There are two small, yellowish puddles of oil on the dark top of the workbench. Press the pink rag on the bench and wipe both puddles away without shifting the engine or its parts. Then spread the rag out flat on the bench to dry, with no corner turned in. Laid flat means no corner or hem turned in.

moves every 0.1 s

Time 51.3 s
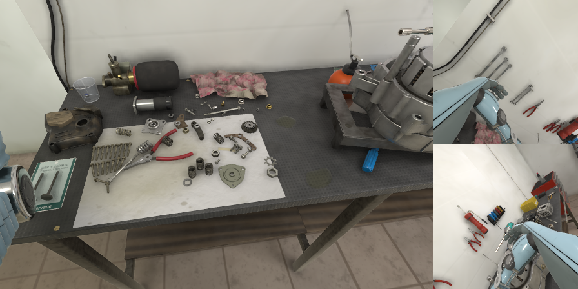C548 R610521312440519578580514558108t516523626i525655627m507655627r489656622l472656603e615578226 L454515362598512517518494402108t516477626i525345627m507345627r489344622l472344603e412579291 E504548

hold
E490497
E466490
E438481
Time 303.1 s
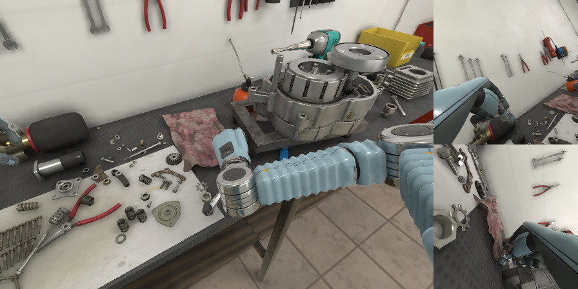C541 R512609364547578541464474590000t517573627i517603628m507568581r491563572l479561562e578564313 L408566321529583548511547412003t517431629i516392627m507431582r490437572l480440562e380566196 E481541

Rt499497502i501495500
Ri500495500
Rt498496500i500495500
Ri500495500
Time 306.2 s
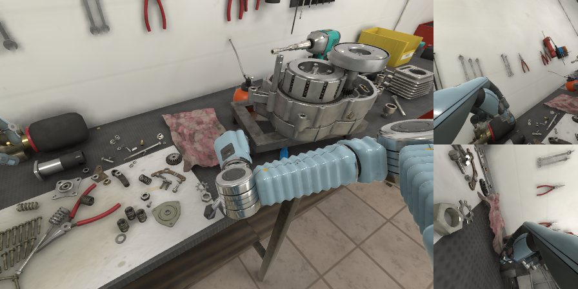C541 R514609360553576538463480591000t517579626i519589626m507572575r491565558l479562551e578562313 L408566321529583548511547412003t517431629i516392627m507431582r490437572l480440562e380566196 E481541

R506499492497501495500
R505499494498501496500t499496500i499501502m500496507r500498514l501498512
R503499496499501497500m500496507
R501499497i499504501l501499510
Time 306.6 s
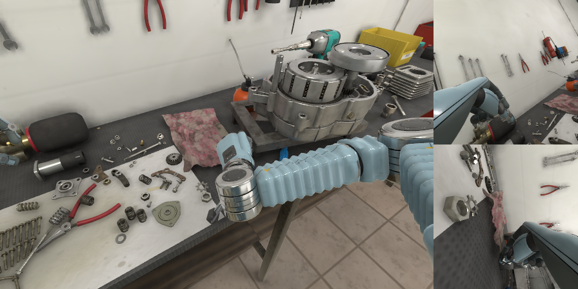C541 R517608357558574535463485592000t517576626i519590627m507570579r491562568l479560560e578562314 L408566321529583548511547412003t517431629i516392627m507431582r490437572l480440562e380566196 E481541

hold
hold
Rt499497501i499500500
Rt499498501i500498500m500499498r500500497l501500497
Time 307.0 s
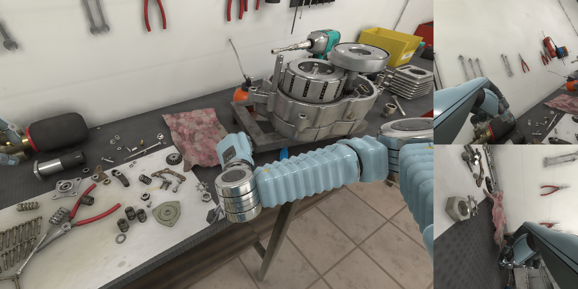C541 R517608357558574535463486592000t517574627i518592627m507569580r491563571l479560563e578562314 L408566321529583548511547412003t517431629i516392627m507431582r490437572l480440562e380566196 E481541

R500500500500500501500t499498501i500501500m499499498r500500498l501500498
R500499500501500502500t499497502i500510501m499499500r500500499
R500498500503500505500t499492500i499520500m499499502r500500502l501500501
R499497500504501508500t500492500i499521500m499500502l501500502
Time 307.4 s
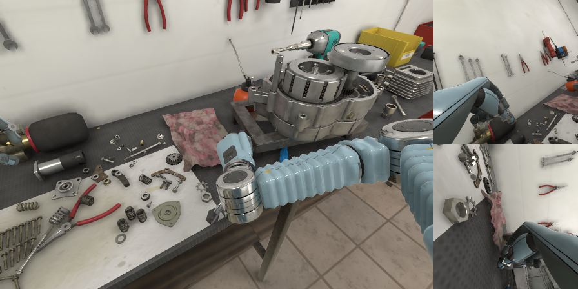C541 R516608357555575536464482592002t516567629i518601628m506570580r491563570l479560561e579562313 L408566321529583548511547412003t517431629i516392627m507431582r490437572l480440562e380566196 E481541

R499496501505501510500t500499498
R498497501506501512500t500500498m500499501
R498498502506501511500t500502499i499502500m500499500
R498499504504501507500t500499499m501499500
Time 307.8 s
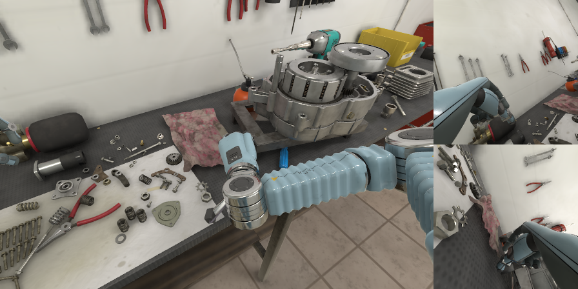C541 R515607358543580542470469590013t516563628i517615628m506569582r491563572l480560563e581564311 L408566321529583548511547412003t517431629i516392627m507431582r490437572l480440562e380566196 E481541

R497501506503500504500t500501499m500499500
R497503506t500499499
R498504507m501500500
R497503508m500499500e496498503
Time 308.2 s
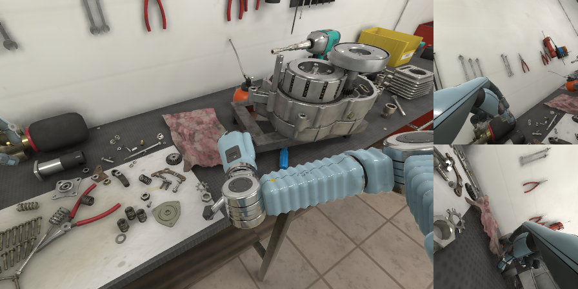C541 R514608361540580544471466589013t517562627i517615628m506569582r491563572l480560563e580566311 L408566321529583548511547412003t517431629i516392627m507431582r490437572l480440562e380566196 E481541

R497502509
R497501509m500499500
R497501509
R496500510500500501500m501500500
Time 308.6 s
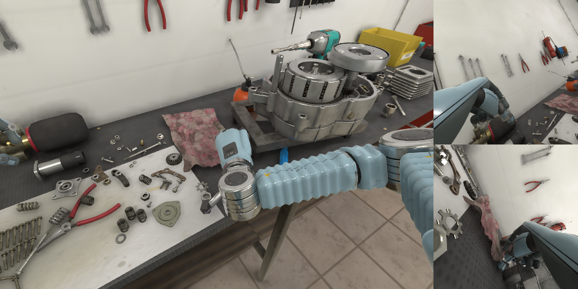C541 R512609365541580544471466589013t517562627i517615628m506569581r491563572l480560563e579565312 L408566321529583548511547412003t517431629i516392627m507431582r490437572l480440562e380566196 E481541

R496500510
R497500509
R498500507
R499500504t499501500
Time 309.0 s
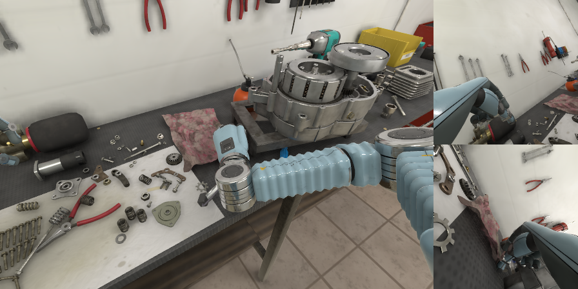C541 R511609369540581544471466590013t517562627i517615628m507569581r491563572l480560563e577565313 L408566321529583548511547412003t517431629i516392627m507431582r490437572l480440562e380566196 E481541

R500500502
hold
hold
hold
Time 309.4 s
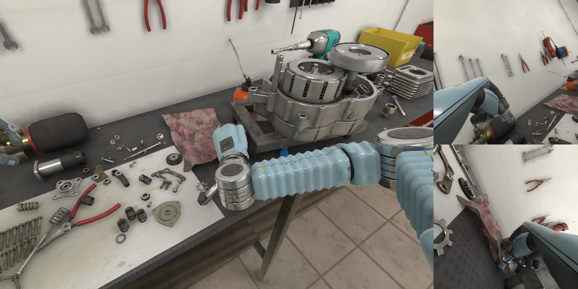C541 R511609370540581544471466589013t517563627i517615628m507569581r491563572l480560563e577565313 L408566321529583548511547412003t517431629i516392627m507431582r490437572l480440562e380566196 E481541

Rt499504499i500495500
hold
R500500499499500499500t499504499
Rt499505502i499495500
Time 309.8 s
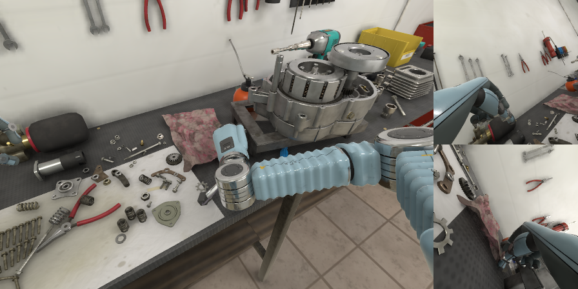C541 R511609370540581544471466590008t517565627i517611628m507569581r491563572l480560563e577565313 L408566321529583548511547412003t517431629i516392627m507431582r490437572l480440562e380566196 E481541

R500500498499500500500t499505500
R501501498499500500500t499506499i500495500
R501501498499500500500t499504498i501495500
R501501498499500500500i501495500
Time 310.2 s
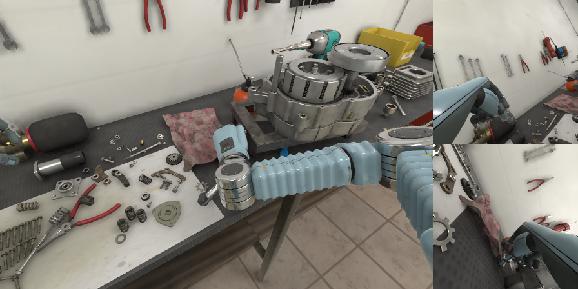C541 R511609369541581542471468590001t517570627i516607628m507569581r491563572l480560563e577565313 L408566321529583548511547412003t517431629i516392627m507431582r490437572l480440562e380566196 E481541

R501500498499500499500i500495500
R501500498499500499500i500495500
R501501499499500500500i500495500
R501501499498500500500t499499502i501494500
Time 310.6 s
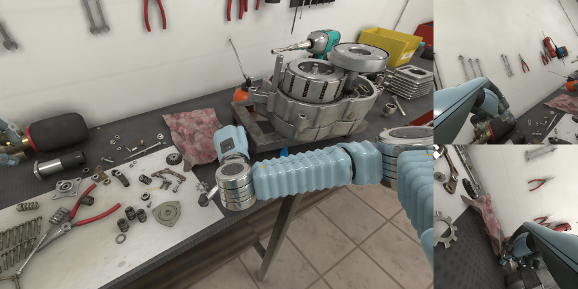C541 R511610368541582541471469591000t518574627i517603628m507568582r491563572l480560563e578565312 L408566321529583548511547412003t517431629i516392627m507431582r490437572l480440562e380566196 E481541

R501501498t499496501
R500501498499500499500t498494501i501494500
Ri500494500
R501502498499500500500i500494500
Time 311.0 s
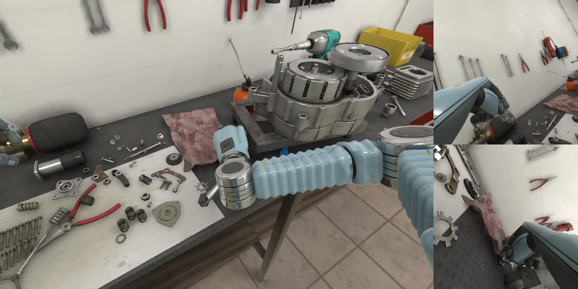C541 R511610368542582539471471591000t518574627i518598628m507567582r491563572l480560563e578565313 L408566321529583548511547412003t517431629i516392627m507431582r490437572l480440562e380566196 E481541

Ri500494500
R501502498499500500500i501494499
Ri501494499
Rt499509497i502492497m501501498r500500498l501500498
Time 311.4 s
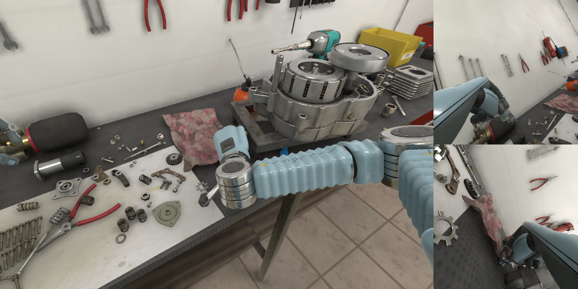C541 R512610367542582539471472591000t518574627i518593628m507567582r491563572l480560563e578564313 L408566321529583548511547412003t517431629i516392627m507431582r490437572l480440562e380566196 E481541

Rt499516495i502485494m501500497r500500496l501500496
Rt500521492i503480491m501499496
Rr499500496l501500496
Rm500499496r499500496l501500497
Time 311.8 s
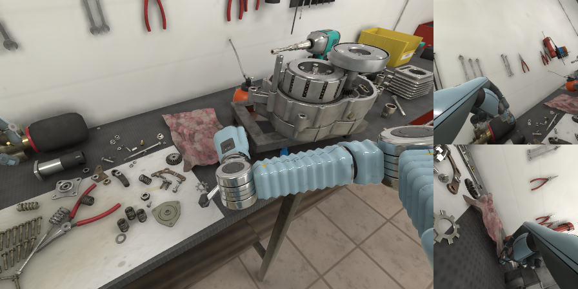C541 R512610367542582538471472591000t518577627i519592627m507568581r491562567l480560559e578564313 L408566321529583548511547412003t517431629i516392627m507431582r490437572l480440562e380566196 E481541

Rl501500497
Rm500499496r500500496l500500497
Rm501499496r500500496l500500497
R500501500500500500500l500500497
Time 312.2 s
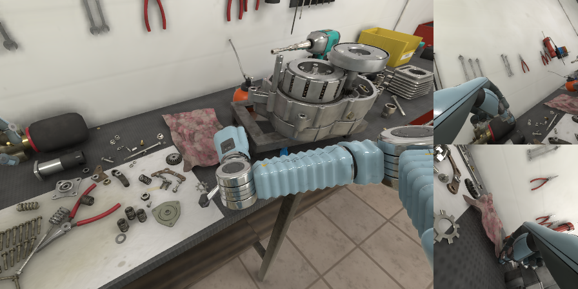C541 R512610367542582538471472592000t518577627i520592627m506568581r491562563l479561555e578564313 L408566321529583548511547412003t517431629i516392627m507431582r490437572l480440562e380566196 E481541

R500500499r499500497l501501497
R500500498499500499500r499501497
R501499496499500498500l500501498
R503498494499500497500r500502498l500501498e499495502
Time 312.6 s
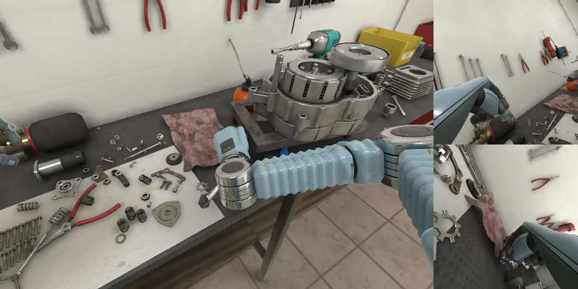C541 R512610366543582537470474592000t518577627i520592627m507568581r490562559l479562552e578564313 L408566321529583548511547412003t517431629i516392627m507431582r490437572l480440562e380566196 E481541

R504498493499500496500t499516493i502482493
R504498492498499495500t499512495i501487495r500502498l500501498
R504499491498499494500t498508497i500491497
R505499490498499493500
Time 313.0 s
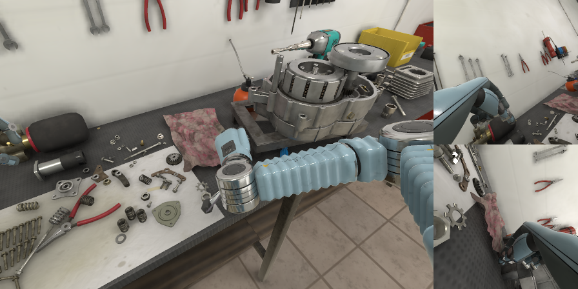C541 R514609362549579536467478592000t518577627i518592627m507568581r491564557l478563550e578562313 L408566321529583548511547412003t517431629i516392627m507431582r490437572l480440562e380566196 E481541

R505498490498499493500t499509497r499501500l501500500
R504498492498499494500
R504499493498499495500
R503499495498499496500
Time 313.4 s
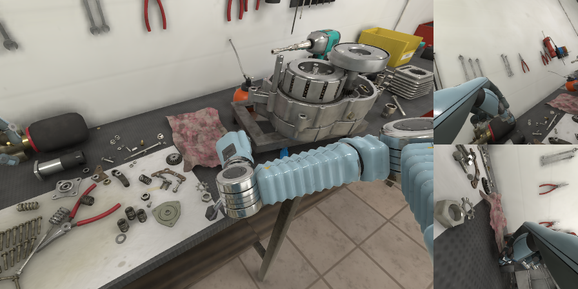C541 R516608358555576535464484592000t518577627i518592627m507568581r490565557l478563550e578561313 L408566321529583548511547412003t517431629i516392627m507431582r490437572l480440562e380566196 E481541

R502500496
R501500498
hold
hold
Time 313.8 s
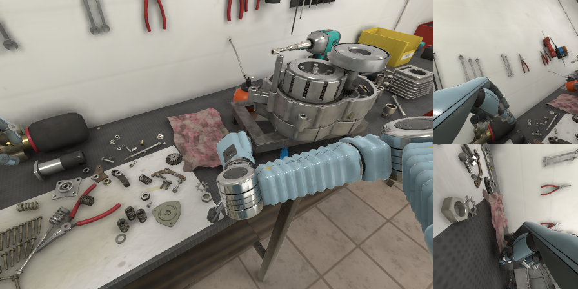C541 R516608358557575534463486592000t518577627i518592627m507568581r490565557l478563550e579561313 L408566321529583548511547412003t517431629i516392627m507431582r490437572l480440562e380566196 E481541

hold
hold
R501500498500500499500
R502500497
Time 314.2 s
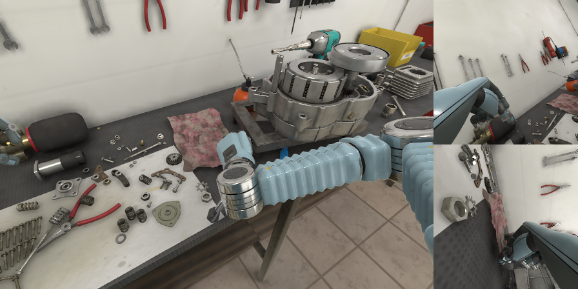C541 R517608358557575534463486592000t518577627i518592627m507568581r490565557l478563550e578561313 L408566321529583548511547412003t517431629i516392627m507431582r490437572l480440562e380566196 E481541

R502500495500500499500
R504500494500500498500
R504500493499500497500
R505500492499500497500
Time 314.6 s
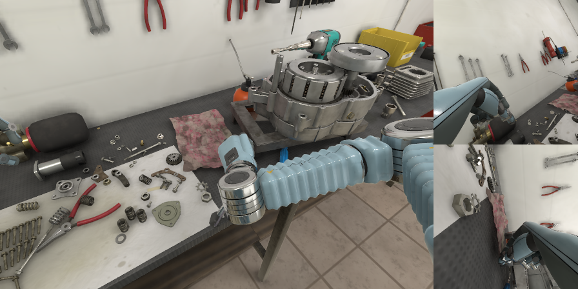C541 R518608355559573534463488592000t518577627i518592627m507568581r490565557l478563550e579561313 L408566321529583548511547412003t517431629i516392627m507431582r490437572l480440562e380566196 E481541

R504500492
R504500493500500498500
R503500494
R501500496
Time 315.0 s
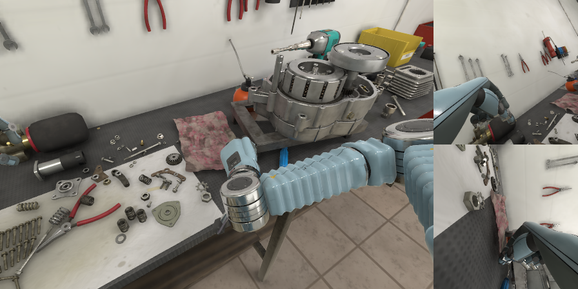C541 R520608352561572534462489592000t518577627i518592627m507568581r490565557l478563550e579562313 L408566321529583548511547412003t517431629i516392627m507431582r490437572l480440562e380566196 E481541

hold
hold
R501500500
hold
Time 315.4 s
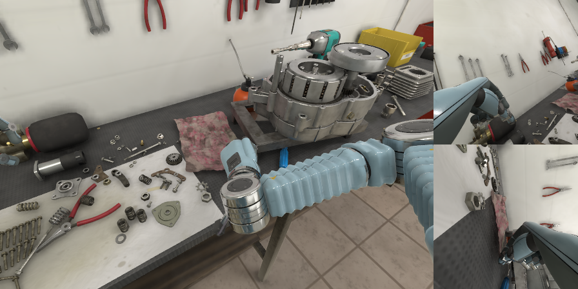C541 R520608351561572534462489592000t518577627i518592627m507568581r490565557l478563550e579562313 L408566321529583548511547412003t517431629i516392627m507431582r490437572l480440562e380566196 E481541

Ri501492497m500499497l501499501
R500500500499499499500t499504498i500499499r500498503l501500502
Rt499497500i499510500m500500499r500498509l501498505
R500501500499500499500t498493501i498515500m500500501r501497510l501499507
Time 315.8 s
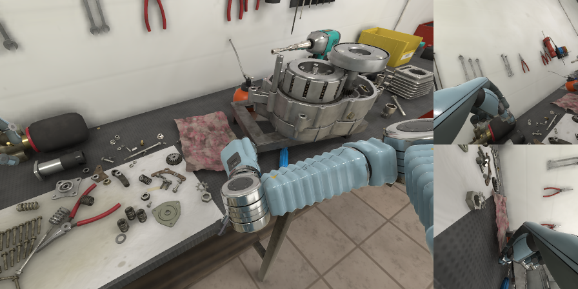C541 R520608352562571534461490592000t518577627i518595627m506568581r490563561l478562553e580561313 L408566321529583548511547412003t517431629i516392627m507431582r490437572l480440562e380566196 E481541

R500502499498500499500t498492502i498515500r500500510e498497502
R500501500498500499500t498496501r500501506
R500501500498500498500t499498501i500503500r500501504l501500502
R500501500498500498500t499500500l500500502
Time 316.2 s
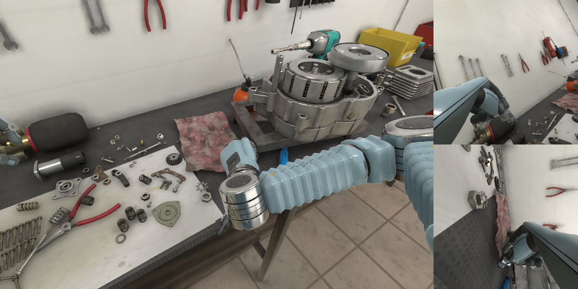C541 R520609351563571531461494592002t517570628i516609627m506569582r491563570l479561559e579560313 L408566321529583548511547412003t517431629i516392627m507431582r490437572l480440562e380566196 E481541

R500501500498500499500i500499500l500500502
R500501500l500500502
Rl501500502
hold
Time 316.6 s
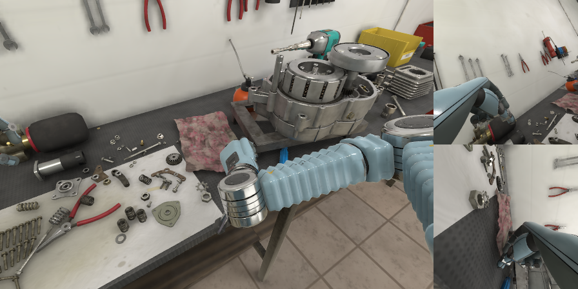C541 R520610351564571530461496592004t517568629i516609627m506570582r491563572l479561561e579560314 L408566321529583548511547412003t517431629i516392627m507431582r490437572l480440562e380566196 E481541

hold
R500501498498500499500l501499501
R501501497497500497500
R502501496496500496500
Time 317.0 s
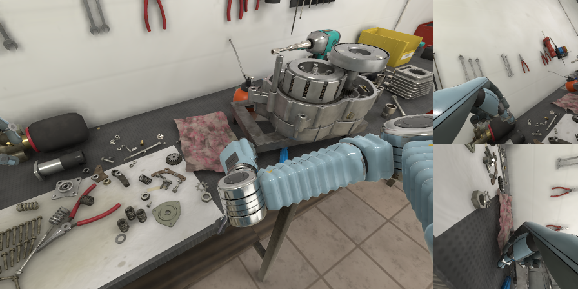C541 R520610351565570529461499592005t517568629i516609627m506570582r491563572l480561562e578560314 L408566321529583548511547412003t517431629i516392627m507431582r490437572l480440562e380566196 E481541

R502502494495500496500
R503502493495500495500
R503501491495500495500
R504501490495500496500
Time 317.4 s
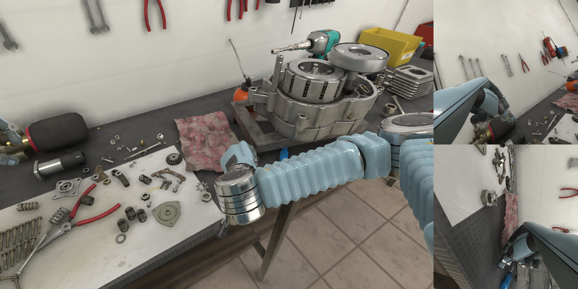C541 R522611347570567523461509592005t517568629i516609627m506570582r491563572l480560562e577560314 L408566321529583548511547412003t517431629i516392627m507431582r490437572l480440562e380566196 E481541

R505499489497500497500
R504496489500501499500
R502493490503501500500e497499502
R498487495506501502500e493489507
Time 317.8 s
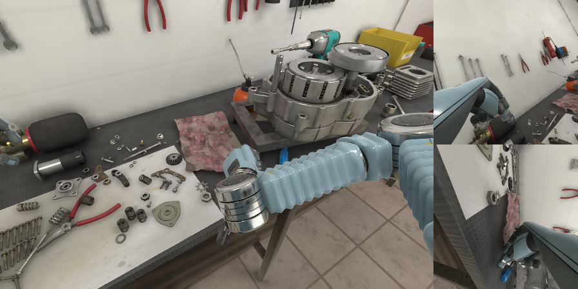C541 R523609343572566523462510592005t517568629i516609627m506570582r491563572l480560562e577560315 L408566321529583548511547412003t517431629i516392627m507431582r490437572l480440562e380566196 E481541

R493481502507501504500e486471514
R488477512506501506500e487467513
R483474522505501507500
R478474529503500508500
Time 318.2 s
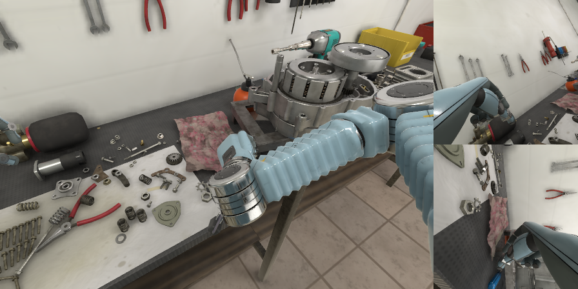C541 R518599348566569528463498593005t517568629i516609627m506570582r491563572l480560562e572548319 L408566321529583548511547412003t517431629i516392627m507431582r490437572l480440562e380566196 E481541

R475476534501500509500
R477481538499499508500
R480487541497498507500e496487502
R484495544494498506500
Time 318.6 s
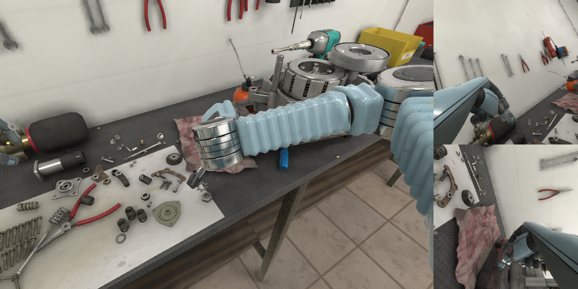C541 R507592364558577527463495593005t517568629i516609627m506570582r491563572l480560562e570543321 L408566321529583548511547412003t517431629i516392627m507431582r490437572l480440562e380566196 E481541

R487500546493498505500
R488503547492497504500
R488504547491497503500
R489505548491497503500e484499505
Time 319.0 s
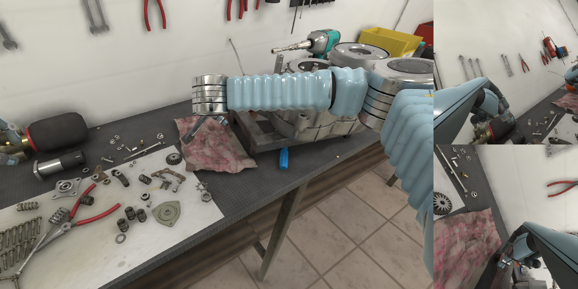C541 R501593385553583517461506592005t517568629i516609627m506570582r491563572l480560562e565542322 L408566321529583548511547412003t517431629i516392627m507431582r490437572l480440562e380566196 E481541

R489506547492497504500e481499505
R490505543493497504500
R491504537494497503500
R494503527496498502500
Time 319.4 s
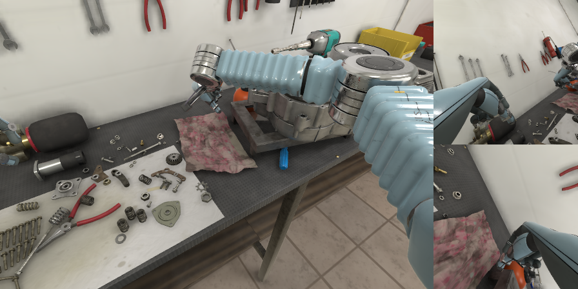C541 R496595403549587508457516589005t517568629i516609627m506570582r491563572l480560562e554542325 L408566321529583548511547412003t517431629i516392627m507431582r490437572l480440562e380567196 E481541

R496503517498499501500
R499502509
hold
hold
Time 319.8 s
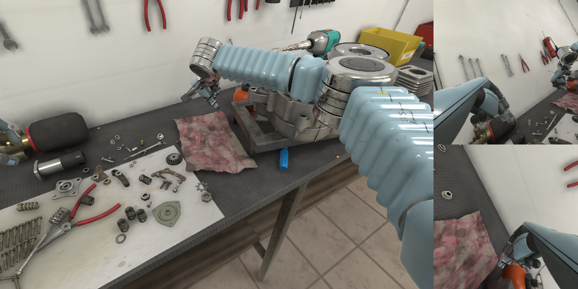C541 R495596408548588507456517588005t517568629i516609627m506570582r491563572l480560562e550542326 L408566321529583548511547412003t517431629i516392627m507431582r490437572l480440562e380566196 E481541

hold
R500502503499498499500
R500504506497496498500
R500506510495495497500
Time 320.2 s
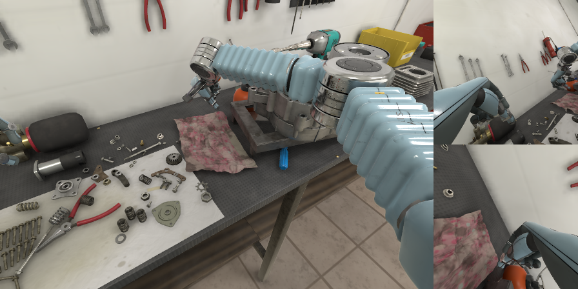C541 R496597409549587506454520586005t517568629i516609627m506570582r491563572l480560562e549543326 L408566321529583548511547412003t517431629i516392627m507431582r490437572l480440562e380566196 E481541

R501508514494494496500
R501512513495494496500
R501515511496495497500
R501516507498497498500
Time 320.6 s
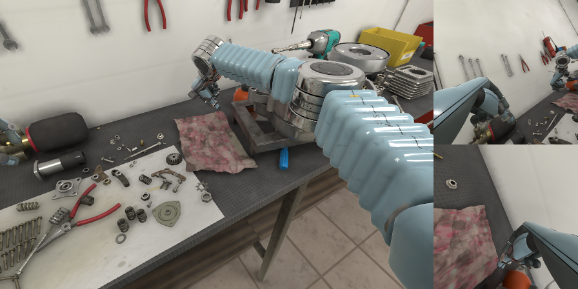C541 R496601414553585503448529581005t517568629i516609627m506570582r491563572l480560562e539545326 L408566321529583548511547412003t517431629i516392627m507431582r490437572l480440562e380566196 E481541

R501516503
R501515500
R502513499500499500500
R503509497
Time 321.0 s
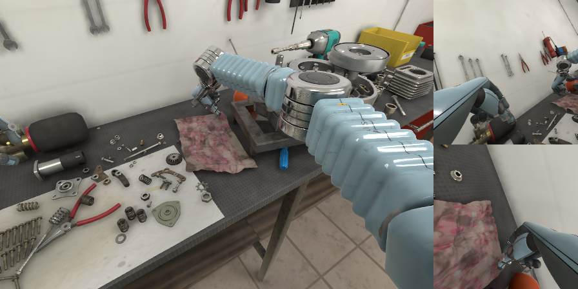C541 R497608416554584503447531579005t517568629i516609627m506570582r491563572l480560562e537548326 L408566321529583548511547412003t517431629i516392627m507431582r490437572l480440562e380566196 E481541

R504505494500500500500
R506502492
R507500491
R506500491
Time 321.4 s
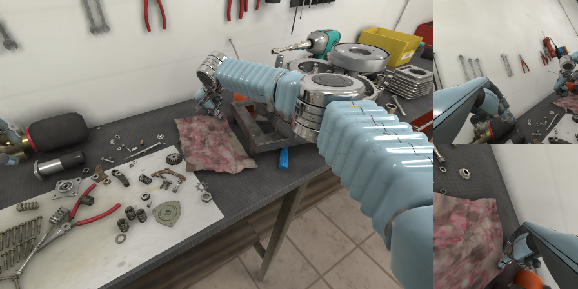C541 R499610412554584504447531579005t517568629i516609627m506570582r491563572l480560562e543549326 L408566321529583548511547412003t517431629i516392627m507431582r490437572l480440562e380566196 E481541

R506500491
R504500494e509496500
R502499496
R501499498
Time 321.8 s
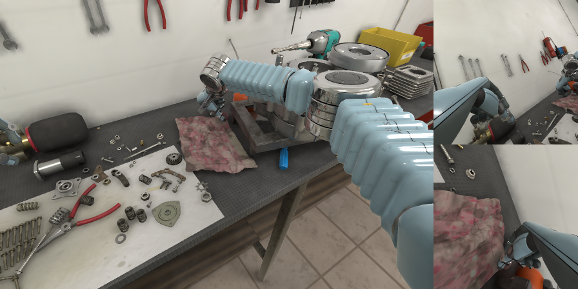C541 R500610410554584504447531579005t517568629i516609627m506570582r491563572l480560562e548548326 L408566321529583548511547412003t517431629i516392627m507431582r490437572l480440562e380566196 E481541

hold
hold
hold
Rt499505498i500495500
